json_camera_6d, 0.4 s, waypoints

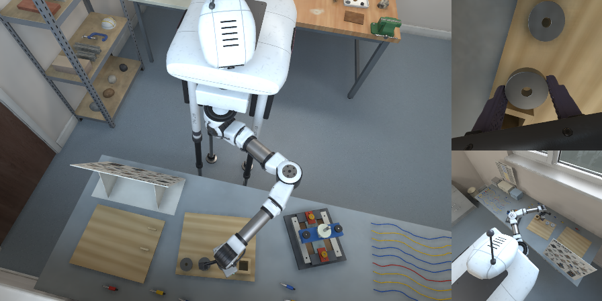R -6 463 1114, -3 49 87, -49 -77 41, 53. Base. Camera 1284, 3 -49 -87
{"arm": {"position": [-0.006, 0.463, 1.114], "rotation": [-0.874, 0.411, -0.259, -0.485, -0.771, 0.413], "gripper": 0.053}, "base": [0.000, 0.000, 0.000]}

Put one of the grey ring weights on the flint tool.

{"arm": {"position": [0.059, 0.419, 1.072], "rotation": [-0.878, 0.405, -0.256, -0.478, -0.774, 0.416], "gripper": 0.043}, "base": [0.000, 0.000, 0.000]}
